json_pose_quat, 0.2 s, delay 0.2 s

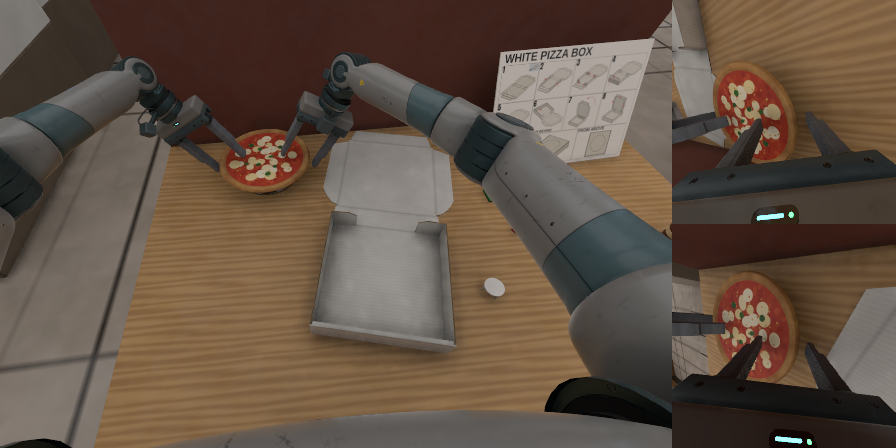R 759 28 62, 1 50 -87, -3 -87 -50, 80. L 766 218 62, -2 -50 -87, 2 87 -50, 80. Base. Head -6 54. Camera 130 -6 629, 57 -6 -82, -10 -100 0
{"right": {"position": [0.759, 0.028, 0.062], "rotation": [0.257, -0.966, 0.014, -0.002], "gripper": 0.080}, "left": {"position": [0.766, 0.218, 0.062], "rotation": [0.005, -0.014, -0.966, 0.259], "gripper": 0.080}, "base": [0.000, 0.000, 0.000], "head": [-0.098, 0.951]}

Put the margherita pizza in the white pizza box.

{"right": {"position": [0.760, 0.045, 0.062]}, "left": {"position": [0.766, 0.200, 0.062]}}
